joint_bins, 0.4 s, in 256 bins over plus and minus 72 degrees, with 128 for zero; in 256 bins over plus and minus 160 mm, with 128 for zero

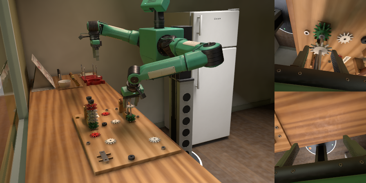R joints 107 32 -90 111 -73 94 -101, 494 -86 310, 0 0 -100, 0 -100 0, 110. L joints 49 92 -63 119 -70 65 -67, 410 408 116, 1 -45 -89, 100 6 -1, 55. Torso joints 685. Base. Camera 768 1620 580, -30 -91 -30, -94 32 -4

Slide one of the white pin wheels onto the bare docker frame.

128 128 128 128 128 128 128 255 123 125 124 125 125 121 125 162 128 128 128 128
